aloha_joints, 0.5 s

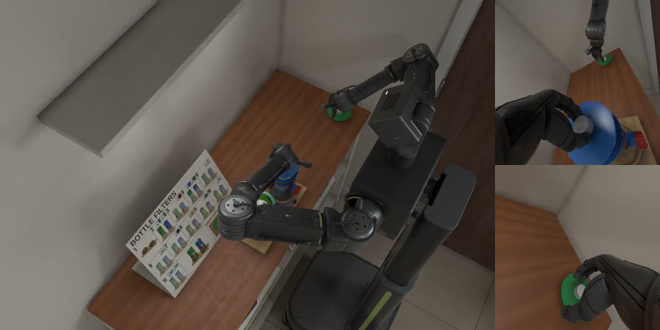R joints 58 77 -103 109 24 -65 123, 394 -449 75, 1 1 -100, 52 -85 -1, 48, tips 12 9 104, 20 69 105, 6 69 105, -8 33 55, -18 33 50. L joints 94 31 -110 125 54 -46 49, 392 -25 248, 0 0 -100, -49 87 0, 23, tips 13 -21 104, 19 -57 106, 6 -56 105, -9 -36 47, -19 -35 43. Torso joints 841. Base. Camera 21 826 1704, 28 -45 -85, -85 -53 0
[1.641, 0.544, -1.914, 2.190, 0.939, -0.797, 0.863, 0.29, 0.013, -0.021, 0.104, 0.019, -0.057, 0.106, 0.006, -0.056, 0.105, -0.009, -0.036, 0.047, -0.019, -0.035, 0.043, 1.011, 1.344, -1.804, 1.905, 0.412, -1.137, 2.147, 0.59, 0.012, 0.009, 0.104, 0.020, 0.069, 0.105, 0.006, 0.069, 0.105, -0.008, 0.033, 0.055, -0.018, 0.033, 0.050, 0.841, 0.000, 0.000, 0.000]

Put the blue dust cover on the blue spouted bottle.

[1.642, 0.546, -1.915, 2.190, 0.940, -0.796, 0.861, 0.10, 0.014, -0.038, 0.099, 0.018, -0.048, 0.102, 0.006, -0.049, 0.103, -0.009, -0.036, 0.047, -0.018, -0.035, 0.042, 0.998, 1.383, -1.755, 1.803, 0.560, -1.187, 2.227, 0.59, 0.012, 0.009, 0.104, 0.020, 0.069, 0.105, 0.006, 0.069, 0.105, -0.008, 0.033, 0.055, -0.018, 0.033, 0.049, 0.841, 0.000, 0.000, 0.000]
